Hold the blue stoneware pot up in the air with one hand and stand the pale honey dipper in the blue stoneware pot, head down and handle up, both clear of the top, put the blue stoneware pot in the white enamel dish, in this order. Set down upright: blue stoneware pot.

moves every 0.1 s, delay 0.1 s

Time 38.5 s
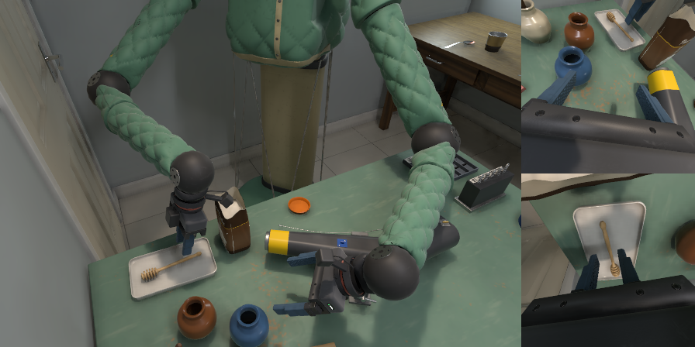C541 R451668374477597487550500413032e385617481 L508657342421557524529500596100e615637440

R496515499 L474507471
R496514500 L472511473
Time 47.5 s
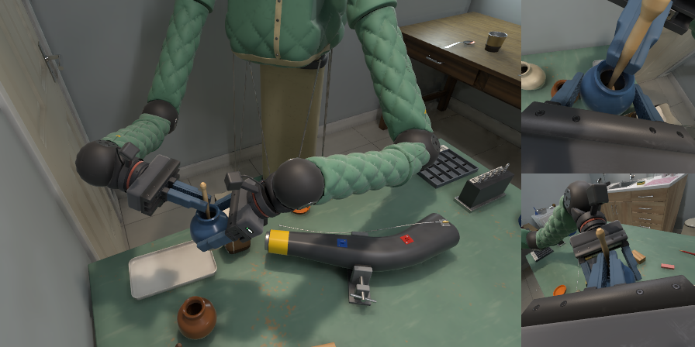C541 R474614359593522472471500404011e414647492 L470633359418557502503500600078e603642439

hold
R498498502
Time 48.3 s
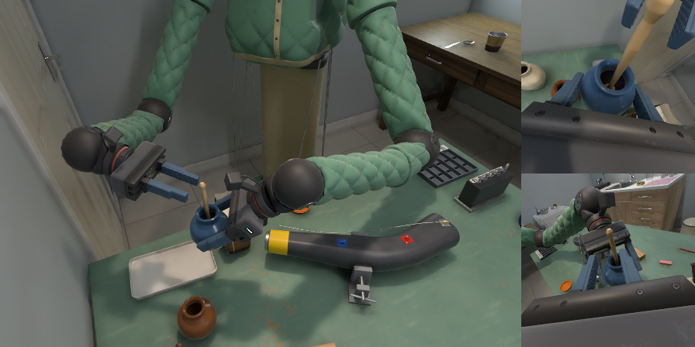C541 R466609365593523472471500404036e408648496 L469633359418557502503500600078e603642439

R508486547e498516523 L483506507500507500500
R511487546500499500504e499515522 L479508508500508500500
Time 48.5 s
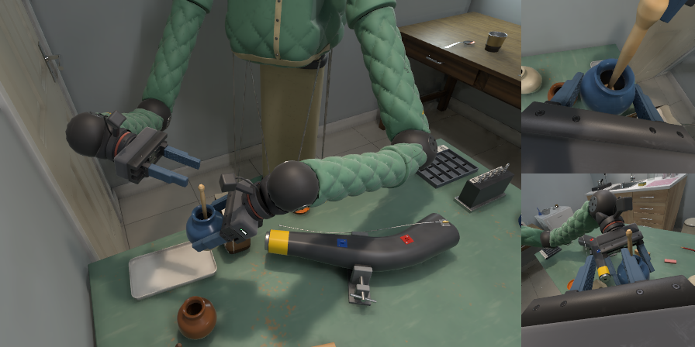C541 R467606374593522472471500404043e406651501 L467634360418557506506500600078e601642438

R510489540499499500500 L475509508500509500500
R508491533499499500503 L471511509500511500500
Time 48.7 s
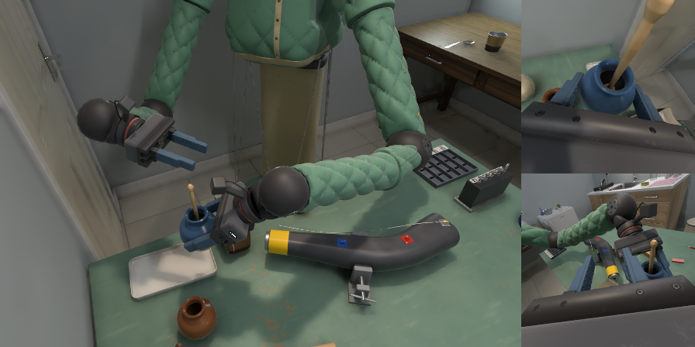C541 R469605381593522472471500404047e405654507 L464636361419557509511499599078e597642437

R506493525 L468513511499512500500
R504494519 L466516512499513500500
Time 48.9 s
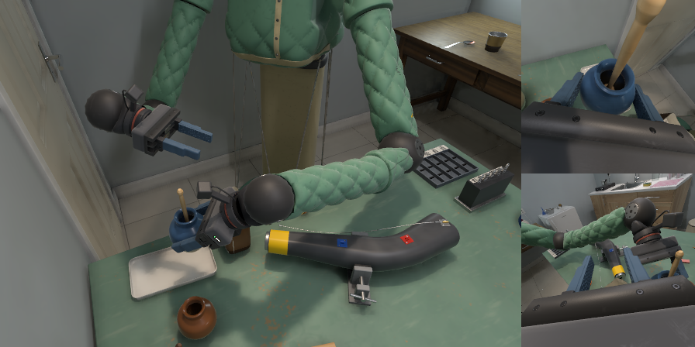C541 R471603389593522472471500404050e404657511 L456639363420557517521499598078e592642436

R503496513 L464519513500516500500
L466523512500517500500
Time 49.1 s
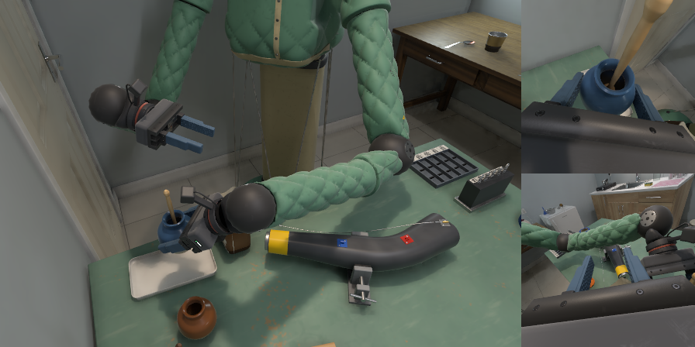C541 R471602393593522472471500404050e403658513 L449643365422557525530500595078e585642434

L470526510500513500500
L477531508500507500500
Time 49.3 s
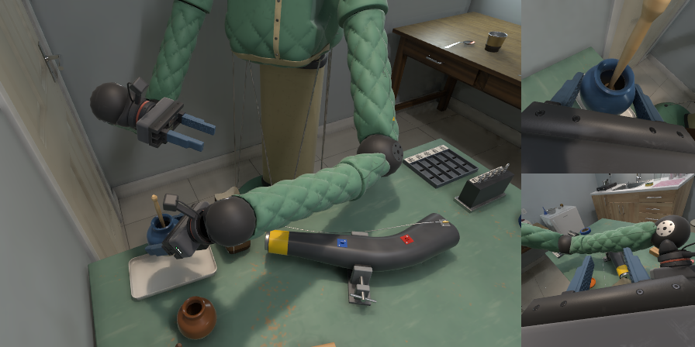C541 R472602393593522472472500404050e403658513 L442649367425557534542500591078e577642432

L487530505
L493531504
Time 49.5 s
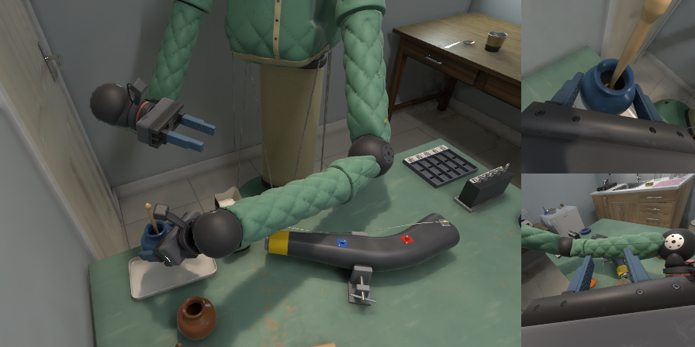C541 R472602393594522472472500404050e403658513 L438653368427557537545499589078e571642432

L498527502499500500500
L500524502
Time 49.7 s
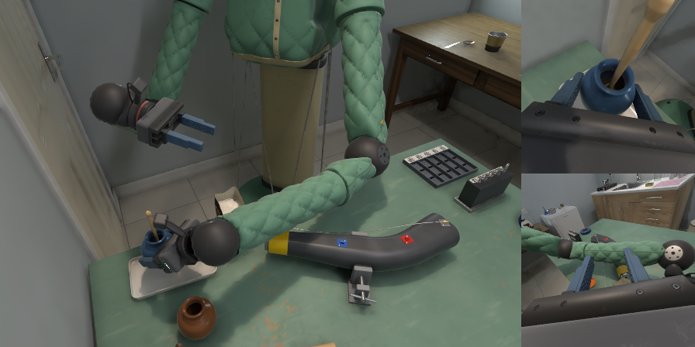C541 R472602393594522472472500404050e403658513 L437662369427557537545500589078e570644434

L500519501
L500516501
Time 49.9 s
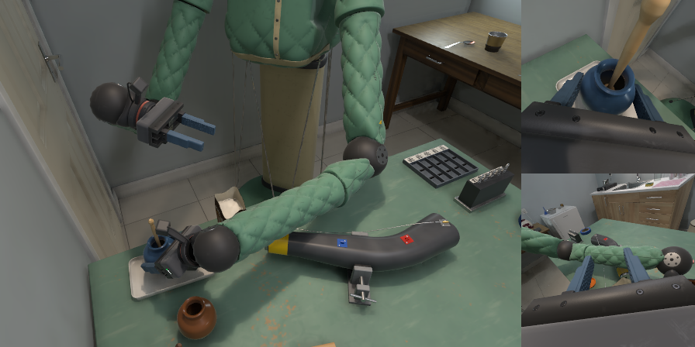C541 R472602393594522472472500404050e403658513 L437667369427557537545500589078e569646435

L500511501
L500507501
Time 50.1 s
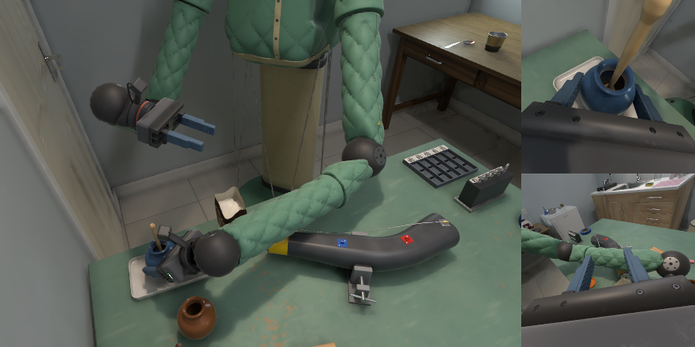C541 R472602393594522472472500404050e403658513 L436670369427557537545500589078e568647436

L500502501
hold
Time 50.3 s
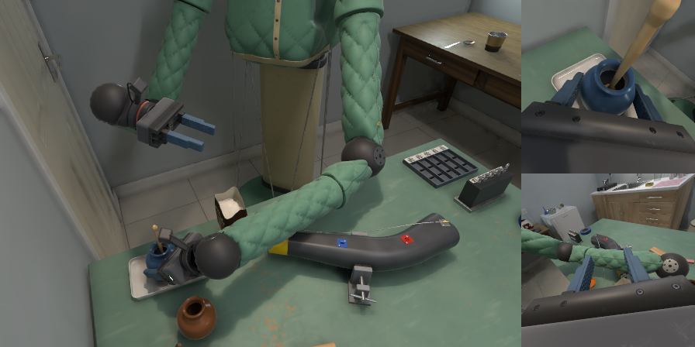C541 R472602393594522472472500404050e403658513 L436672369427557537545500589078e568647437

hold
L500499501500500499532
